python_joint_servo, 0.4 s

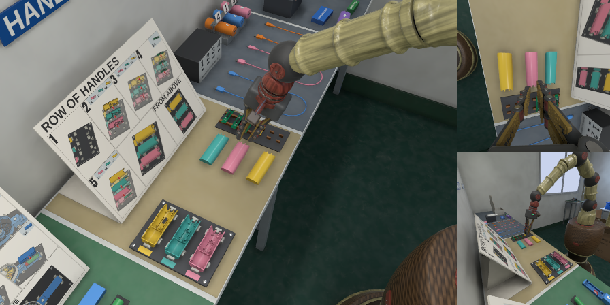R joints 26 14 28 90 2 32 77, 616 -279 79, 25 -11 -96, 93 -23 27, 15. Torso joints 109. Camera 536 403 864, 11 -61 -79, -98 -21 2
arm.servo_j([0.453, 0.239, 0.495, 1.570, 0.034, 0.556, 1.338])
arm.gripper.move(0.015)
torso.move(0.109)

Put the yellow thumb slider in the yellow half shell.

arm.servo_j([0.555, 0.457, 0.394, 1.354, -0.003, 0.924, 1.270])
